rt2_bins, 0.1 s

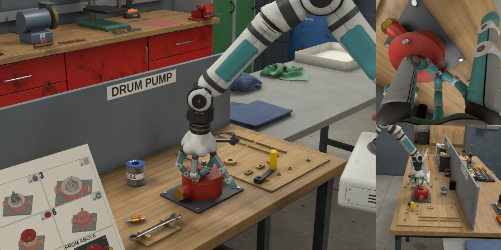R 578 80 919, 6 -7 -100, 44 90 -3, 13, tips 0 -14 132, 107 -35 134, 9 12 133, -9 12 133, -111 -36 131. Base. Camera -1 1384 1613, 40 -85 -35, -91 -42 -1

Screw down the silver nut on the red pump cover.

0 128 128 128 128 128 128 235 128 128 128 129 127 126 127 128 128 128 128 128 128 128 128 128 128 128
